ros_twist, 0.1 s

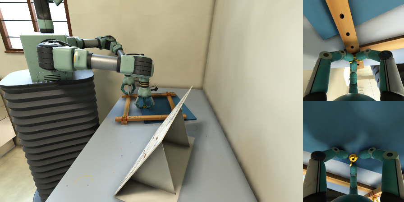R 500 -96 7, 0 0 -100, -35 -94 0, 34, tips 0 -24 133, 22 12 132, -22 13 133. L 459 111 28, -1 1 -100, -10 -99 -1, 10, tips 0 15 131, 8 -5 130, -12 -8 132. Base. Camera 131 -1026 500, 38 83 -41, 91 -40 1

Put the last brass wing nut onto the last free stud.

right_twist: {linear: {x: 0.000, y: 0.000, z: 0.000}, angular: {x: 0.00, y: 0.00, z: 0.00}}
right_gripper: {position: 0.027}
right_thumb: {thumb_x: 0.000, thumb_y: 0.018, thumb_z: -0.001}
right_index: {index_x: -0.011, index_y: -0.006, index_z: 0.000}
right_middle: {middle_x: 0.011, middle_y: -0.005, middle_z: 0.000}
left_twist: {linear: {x: 0.000, y: 0.000, z: 0.000}, angular: {x: 0.00, y: 0.00, z: 0.00}}
left_gripper: {position: 0.000}
left_thumb: {thumb_x: 0.000, thumb_y: 0.000, thumb_z: 0.000}
left_index: {index_x: 0.000, index_y: 0.000, index_z: 0.000}
left_middle: {middle_x: 0.000, middle_y: 0.000, middle_z: 0.000}
cmd_vel: {linear: {x: 0.000, y: 0.000}, angular: {z: 0.00}}
